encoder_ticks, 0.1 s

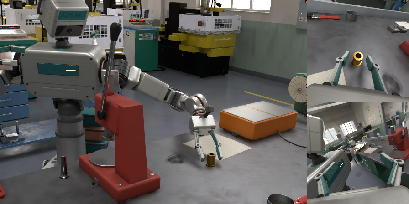R joints 61 24 -13 121 -86 93 -34, 377 -61 1236, -30 95 -10, 94 28 -19, 144. L joints 145 130 -122 112 -139 60 -6, 459 763 898, 77 30 -56, 36 -93 0, 63. Torso joints 220. Camera 1763 729 1493, -95 -15 -28, -16 99 3
2746,2317,1905,3424,1072,3102,1666,144,3698,3529,655,3323,468,2726,1975,63,220

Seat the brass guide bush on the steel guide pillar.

2746,2317,1905,3424,1073,3102,1665,144,3717,3514,619,3296,463,2702,1988,57,220
